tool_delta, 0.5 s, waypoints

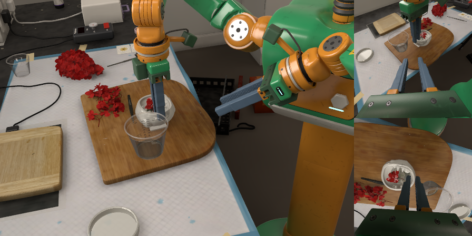R -67 489 694, 0 100 1, 36 0 -93, 11. L 68 430 624, -77 58 29, 35 0 94, 26. Camera 551, -3 59 81, 100 6 0

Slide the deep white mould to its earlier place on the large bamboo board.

R500499501500500500513 L500500501500500500500
